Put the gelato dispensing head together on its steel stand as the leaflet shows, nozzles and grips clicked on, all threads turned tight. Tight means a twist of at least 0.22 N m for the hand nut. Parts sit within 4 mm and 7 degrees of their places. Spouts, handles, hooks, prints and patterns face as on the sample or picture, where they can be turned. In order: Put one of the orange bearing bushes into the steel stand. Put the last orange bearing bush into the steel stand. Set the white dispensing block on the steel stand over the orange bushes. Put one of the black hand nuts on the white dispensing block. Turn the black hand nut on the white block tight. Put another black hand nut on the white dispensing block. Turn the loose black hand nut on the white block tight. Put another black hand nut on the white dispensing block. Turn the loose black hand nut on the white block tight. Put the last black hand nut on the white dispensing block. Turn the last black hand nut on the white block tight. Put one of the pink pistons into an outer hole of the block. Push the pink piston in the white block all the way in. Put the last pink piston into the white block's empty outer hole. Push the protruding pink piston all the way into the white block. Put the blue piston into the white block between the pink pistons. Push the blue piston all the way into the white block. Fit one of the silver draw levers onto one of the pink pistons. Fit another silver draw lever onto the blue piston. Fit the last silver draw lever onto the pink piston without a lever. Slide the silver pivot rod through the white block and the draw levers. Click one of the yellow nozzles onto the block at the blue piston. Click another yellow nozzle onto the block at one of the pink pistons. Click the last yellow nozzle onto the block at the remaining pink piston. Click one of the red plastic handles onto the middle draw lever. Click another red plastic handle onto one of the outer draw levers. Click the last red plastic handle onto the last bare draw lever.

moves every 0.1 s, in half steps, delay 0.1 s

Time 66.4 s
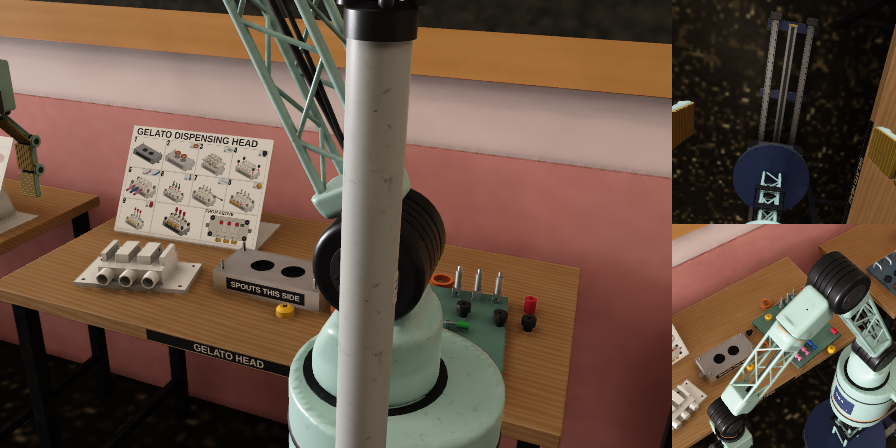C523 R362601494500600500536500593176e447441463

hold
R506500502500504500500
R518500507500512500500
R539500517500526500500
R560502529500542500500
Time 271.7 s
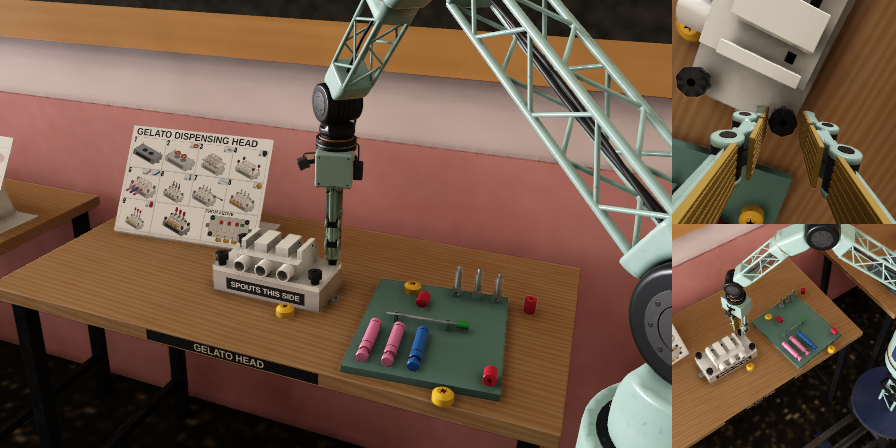C523 R501660598499600500494500600037e542495522

R500500500502420500500
R500498500500422500500
R500500502500428500500
R500502500500448500487
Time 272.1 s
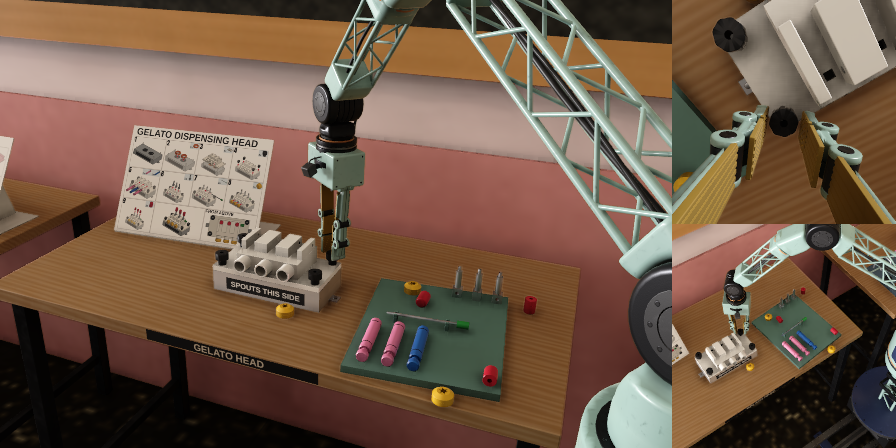C523 R501660598499600500439499579036e542495521

hold
R500500500500516500500
R500500500500548500500
R500500500500568500500
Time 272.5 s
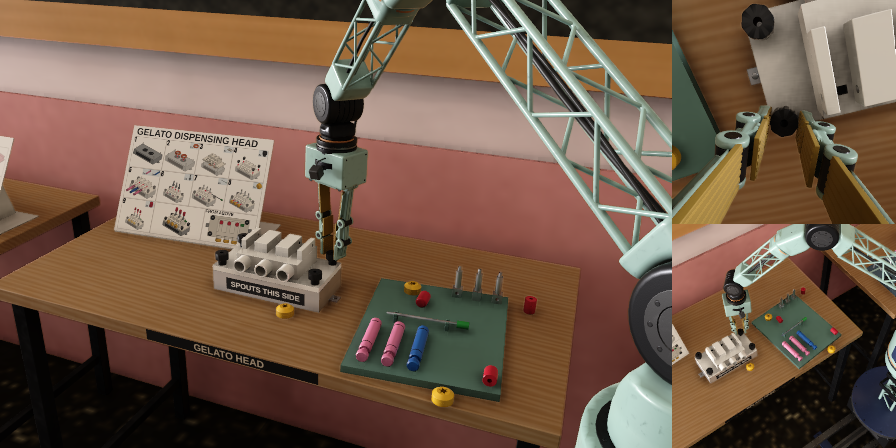C523 R501661598499600500434499575029e542495521

R500500500500578500500
R500500500500582500492
R500500502500582500500
R500500502498582500500
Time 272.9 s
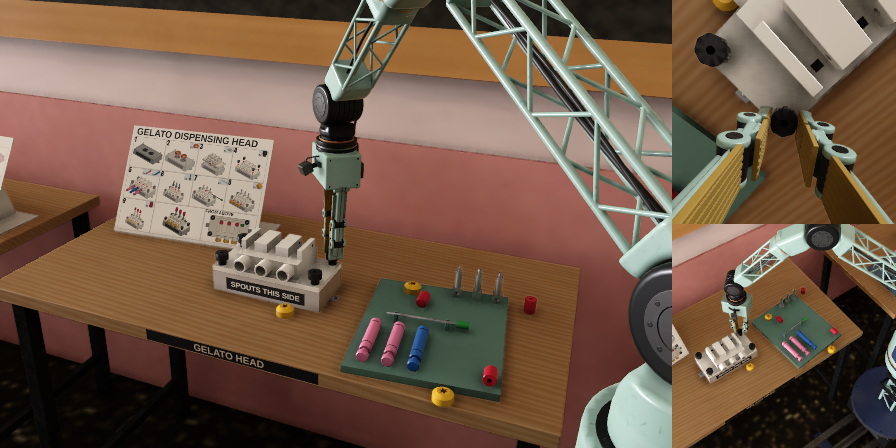C523 R502661597499600501487499599028e542494521

R500500502498582500500
R500500502500582500500
R500500502498580502504
R500500502498576502500
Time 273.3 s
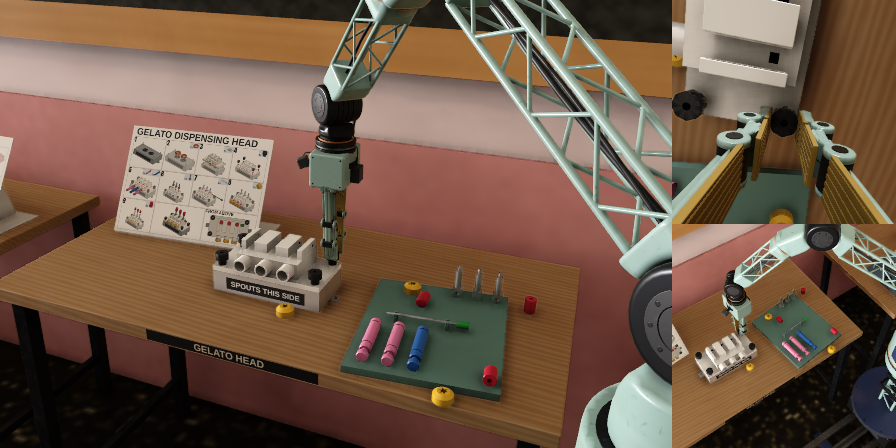C523 R501661597500600501547499588028e541495521

R500500504500560502500
R500500504500532502500
hold
hold
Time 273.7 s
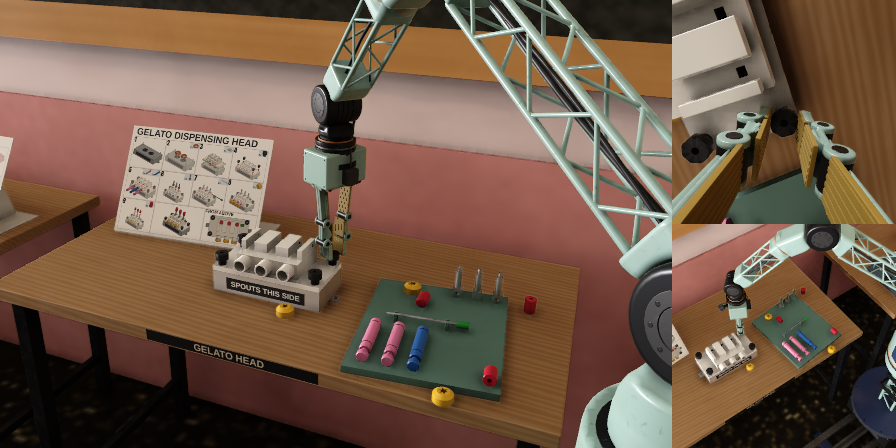C523 R501661597500600501575500566028e541495521

hold
hold
R500500500500500500500
hold
hold
hold
R500500500500500500500
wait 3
R500500502500496500510
R500500504498488502508
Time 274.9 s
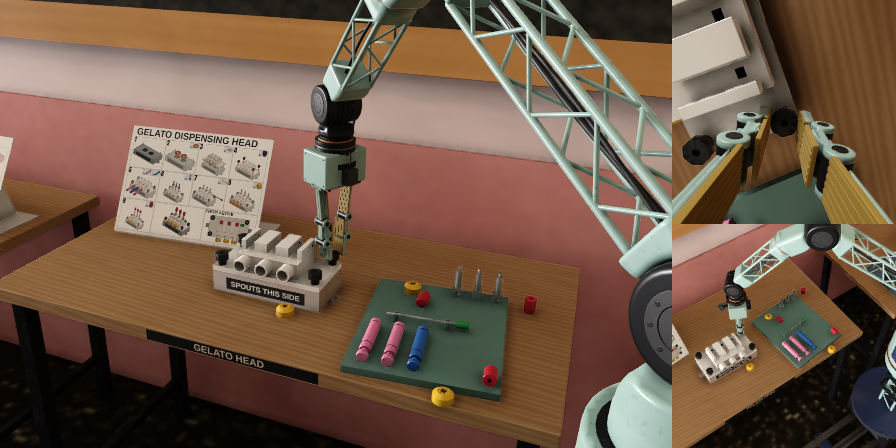C523 R501661597500600501575499566028e541495521

R500500504498466502500
R500500500500442500500
R500500498502428500500
R500500500502422500500
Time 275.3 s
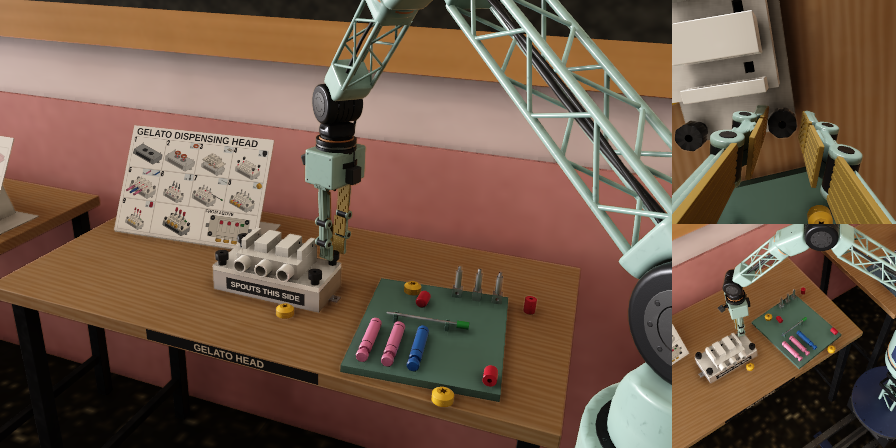C523 R501661598499600500551500586037e542495522

R502500500500420500500
R500500500500420500500
R500500500500420500500
R500500500500420500500
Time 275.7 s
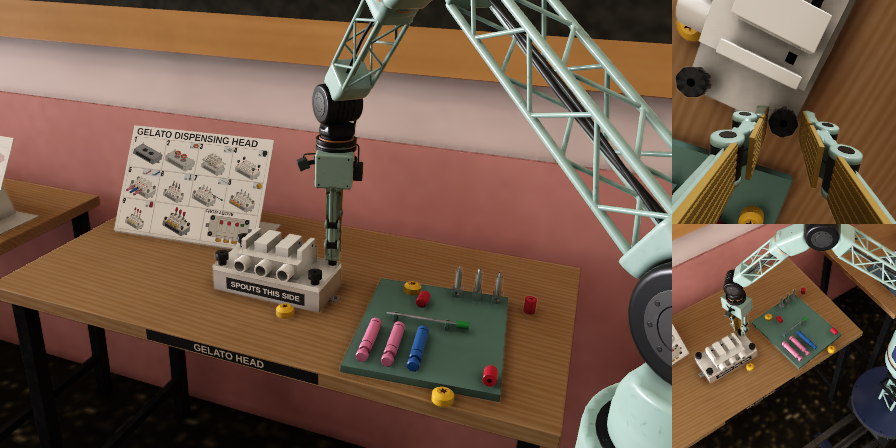C523 R501661598499600500493500600037e542495522

R500500500500420500500
R500500500502424500500
R500500500502428500500
R500498500500446500486
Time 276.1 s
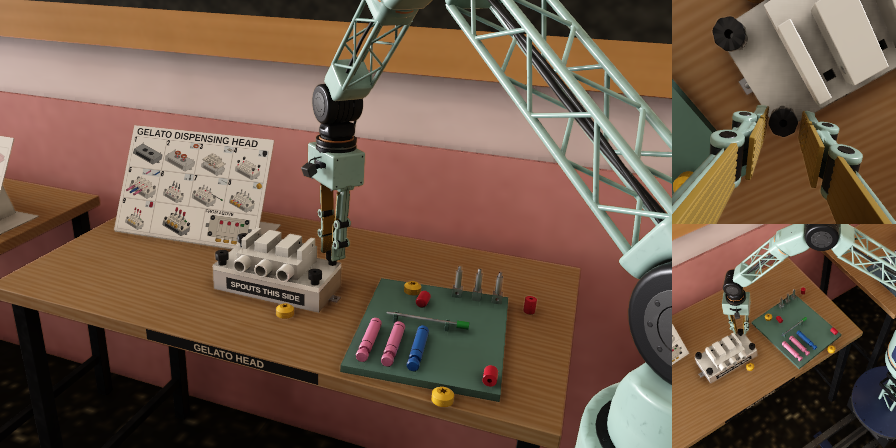C523 R501661598499600500439499579037e542495521

R500498500500478500500
R500500500500516500500
R498500500500550500500
R500500500500570500500
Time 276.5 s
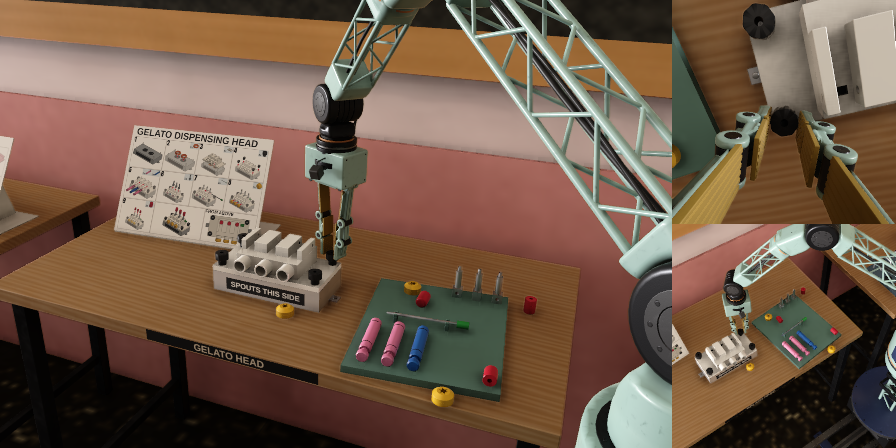C523 R501660598499600500433499575029e542495521

R500500500500576500500
R500500502498558500492
R498500502498528500500
hold
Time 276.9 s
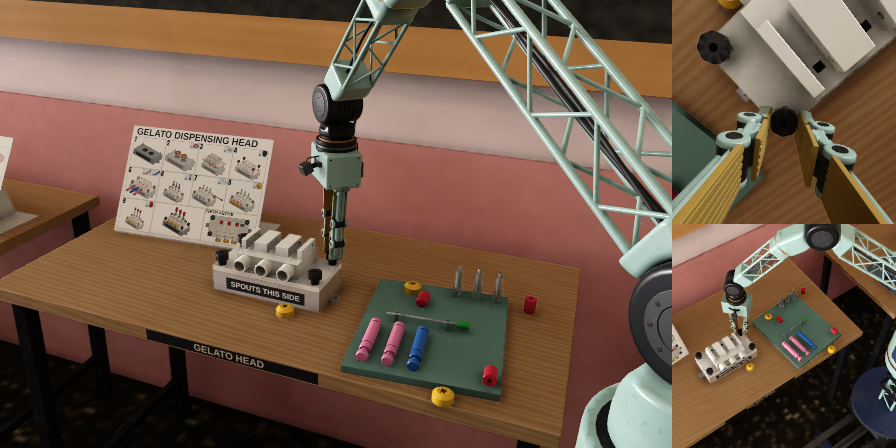C523 R502660598500600500474500597028e542495521

hold
hold
hold
R500500502500514500500
R500500502500532500500
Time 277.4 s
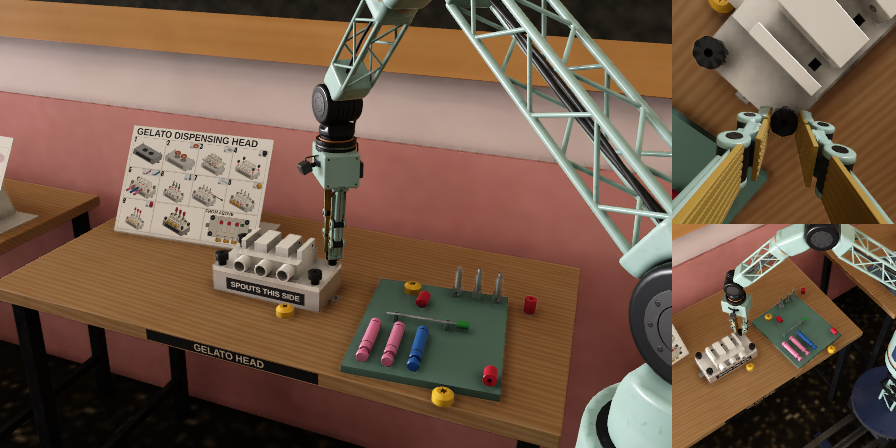C523 R502660598500600500476500597028e542495521

R498500502500544500500
R498500502500550502500
R498500502500552502500
R500500502500552500500
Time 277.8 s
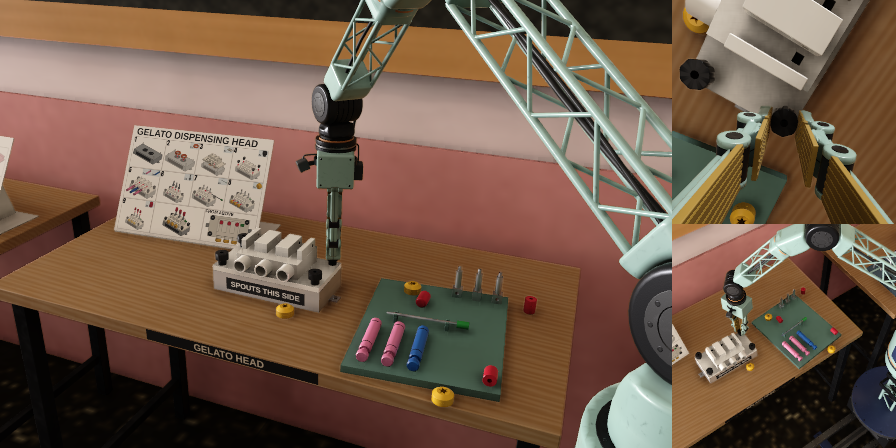C523 R502660597500600500510500599028e542495521

R498500502500552502500
R498500502498554502500
R498500502498554502500
R500500504500552502500
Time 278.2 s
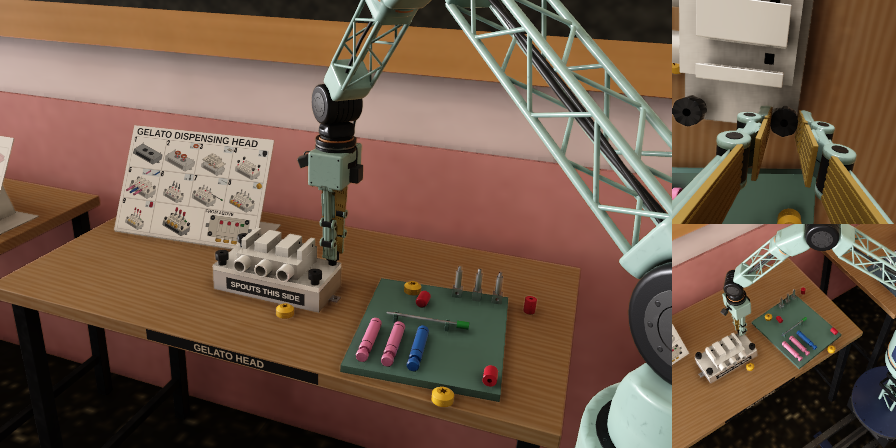C523 R501660597500600500549500587028e541495521

R500500504500546502500
R500500504500538502500
R498500504500522502500
hold
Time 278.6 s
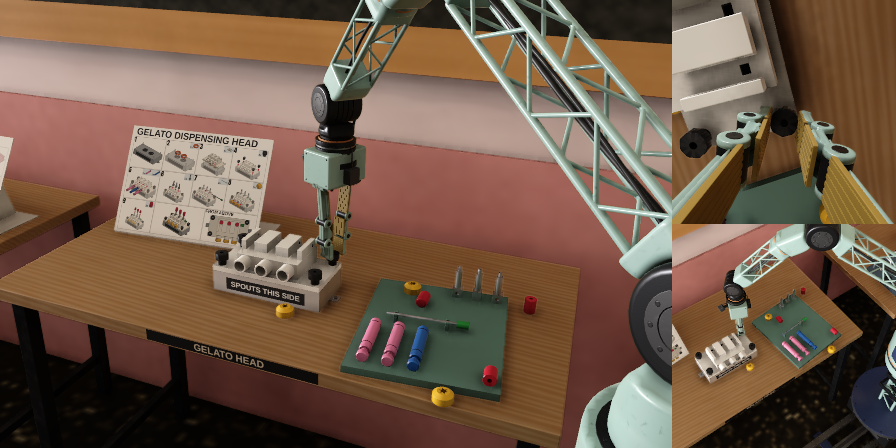C523 R501661597500600500574500568028e541495521

hold
R500500500500500500500
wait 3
R500500502500496500510
R500500502500490502508
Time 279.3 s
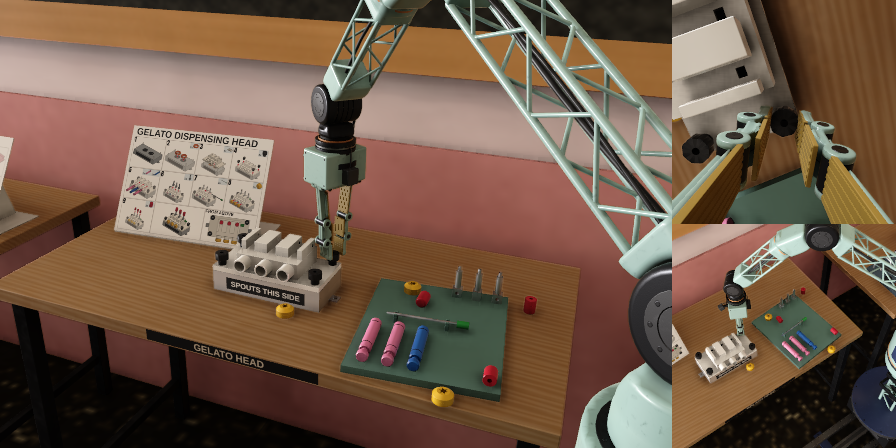C523 R501661597500600500574500567028e541495521

R500500502500468502500
R500500500500442500500
R500500500500426500500
R500500500500420500500
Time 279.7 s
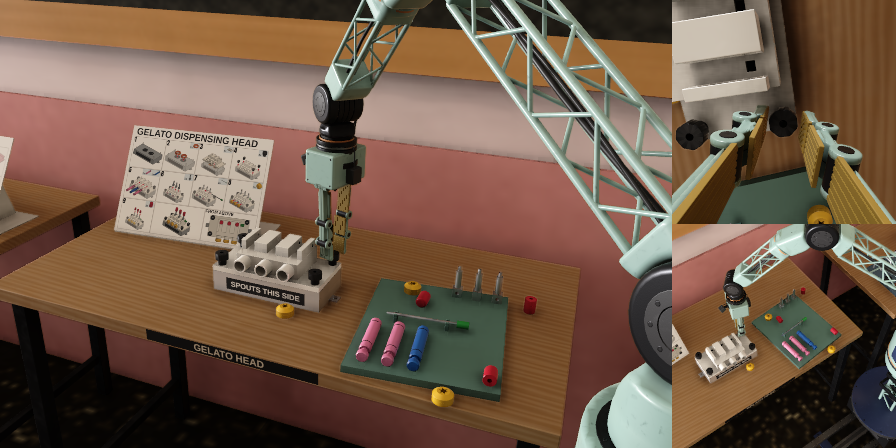C523 R501660598499600500550500586037e542495522

R500500500500418500500
R500500500500418500500
R500500500502418500500
R500500500502418500500
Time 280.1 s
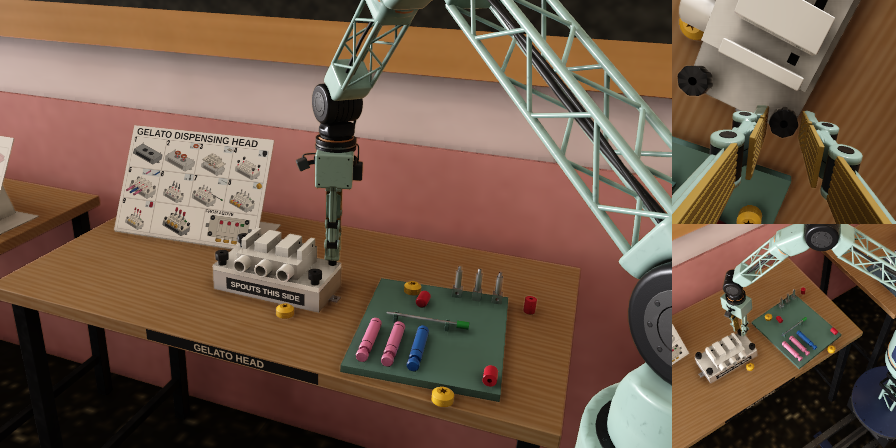C523 R501661598499600500491500600037e542495522

R500500500500418500500
R500500502500422500500
R500500500500430500486
R500498498500456500500
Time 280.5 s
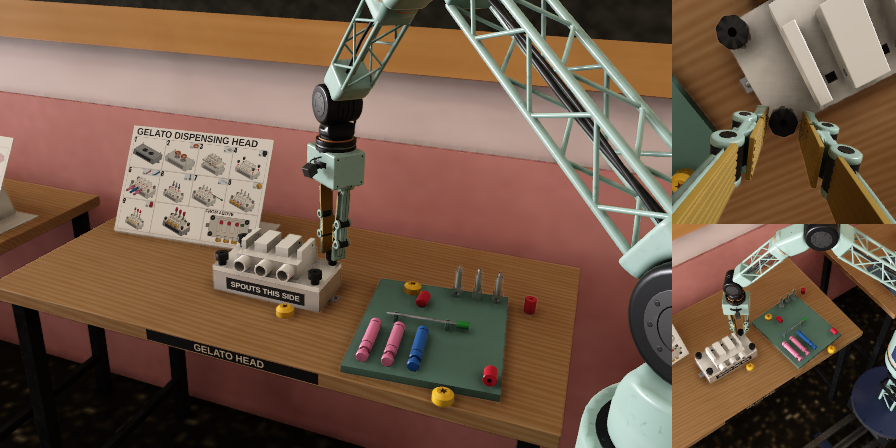C523 R501661598499600500436500577037e542495522

R500500500500488500500
R500500500500516500500
R500500500500532500500
R500500500500526500492
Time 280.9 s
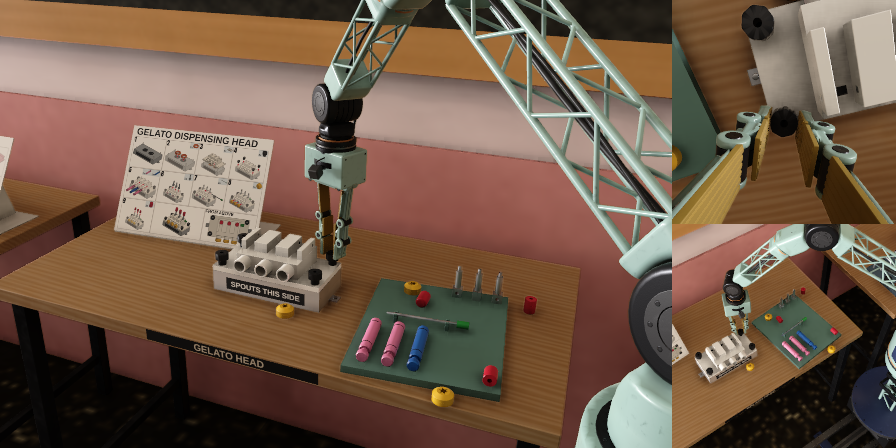C523 R501660598499600500432500574028e542495522

hold
hold
R500500500500514500500
R500500500500530500500
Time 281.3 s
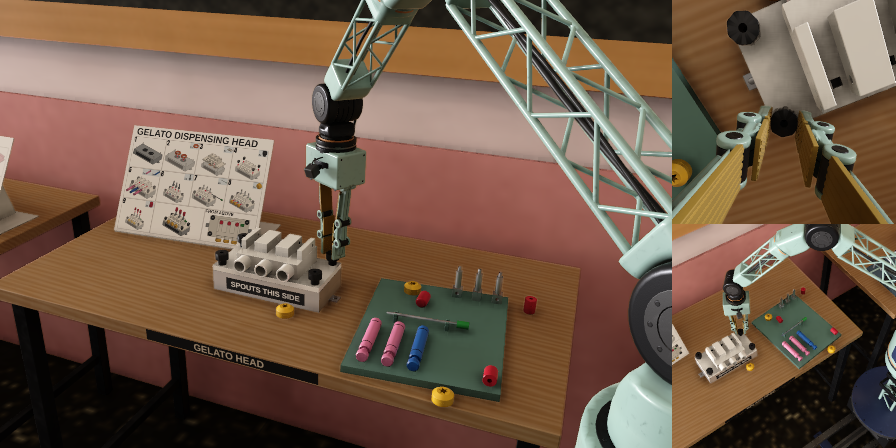C523 R501660598499600500440500580028e542495522

R500500500500540500500
R500500500500544500500
R500500500500546500500
R500500502500546500500
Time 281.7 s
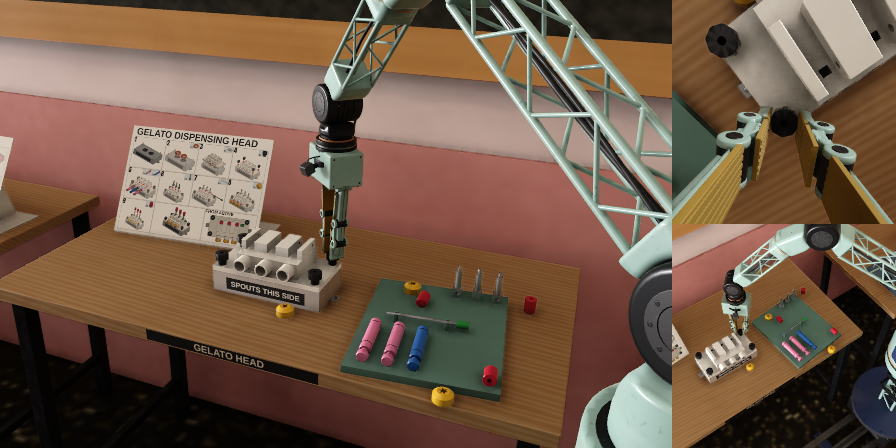C523 R501660598499600500467500594028e542495521

R500500502500546500500
R500500502500548500500
R500500502500548500500
R500500500500498500500
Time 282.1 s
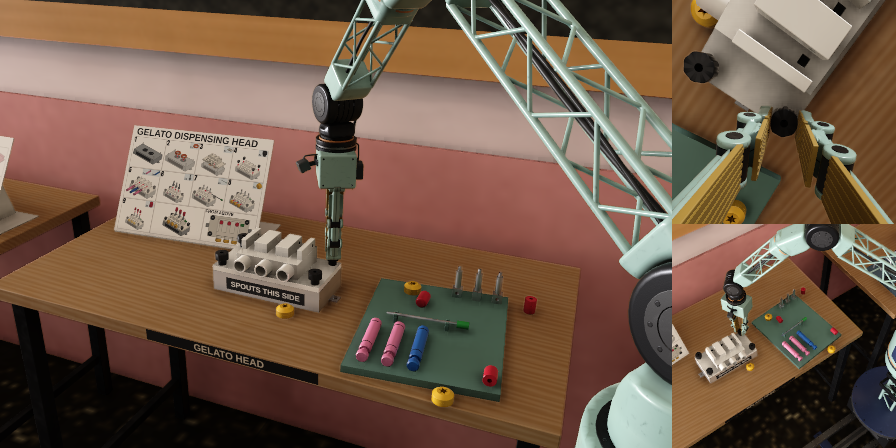C523 R501660597499600500500500600028e542495521

hold
hold
hold
hold
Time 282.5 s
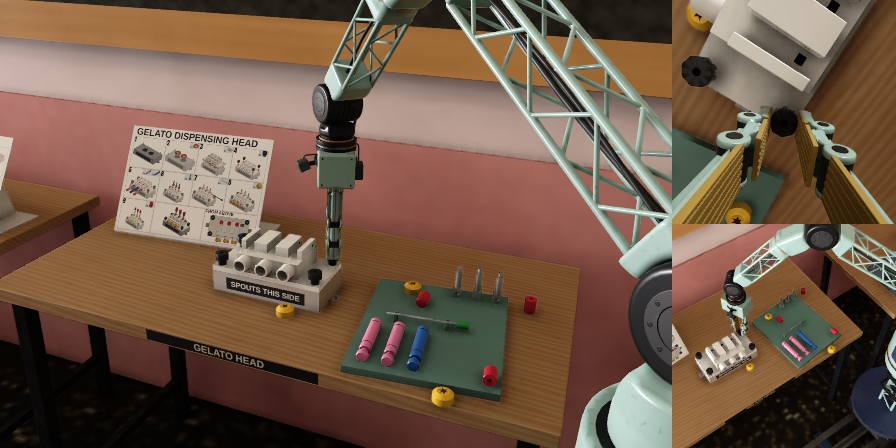C523 R501660597499600500496500600028e542495521

R500500500500512500500
R500500500500522500500
R500500500500520500500
hold
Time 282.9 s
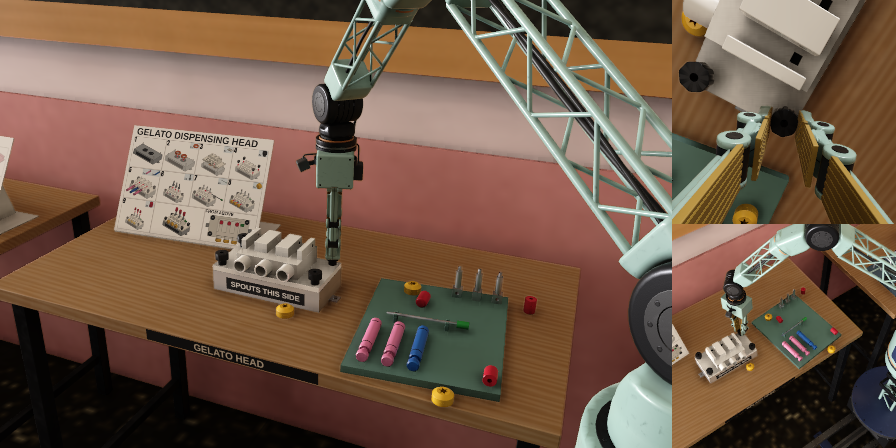C523 R501660597499600500505500600028e542495521

hold
R500500500500504500510
hold
hold
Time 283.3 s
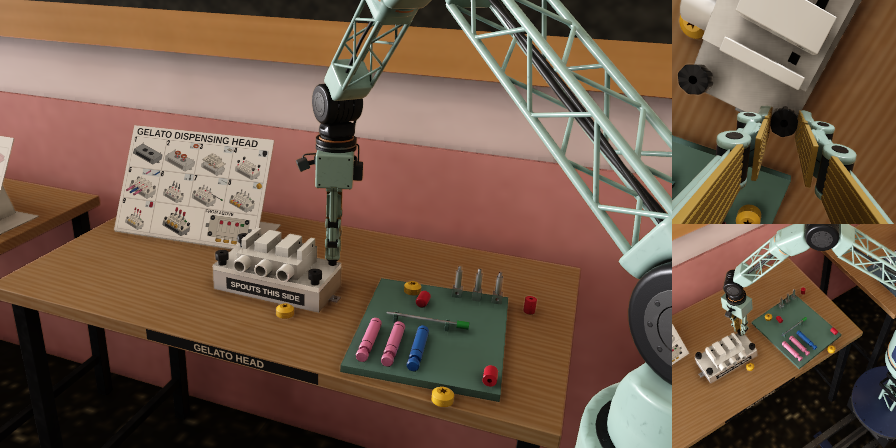C523 R501660597499600500506500600037e542495521

hold
R500498500
R500488500
R500478498
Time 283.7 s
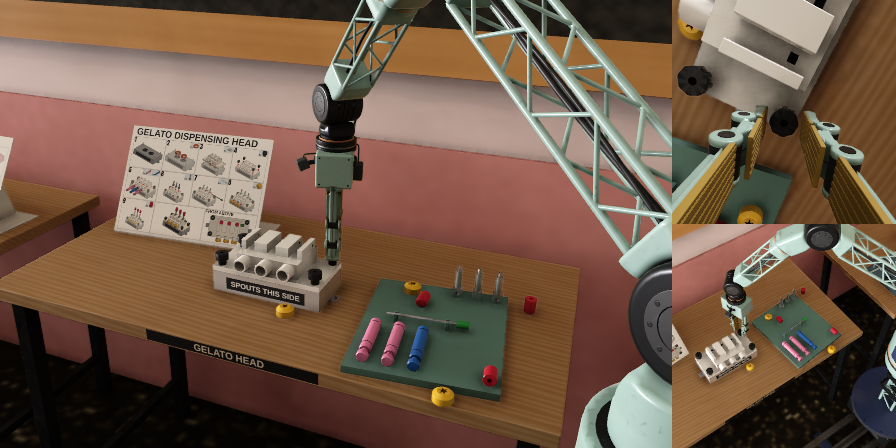C523 R501660598499600500507500600039e542494521

R505472490500494500500
R510474479500484500497
R521486457500466500500
R531498434500448500500
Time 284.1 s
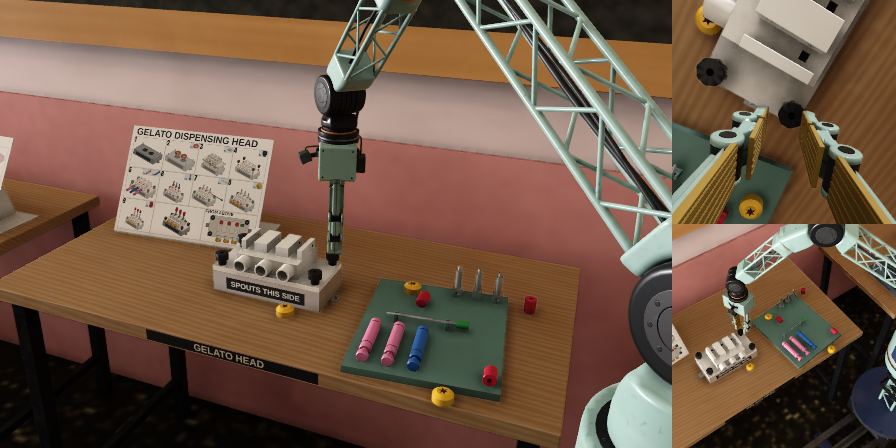C523 R504655593499600500494499600036e544488517

R536506420500438498500
R538504415498434498500
R539506413498432498500
R541508413496432498497
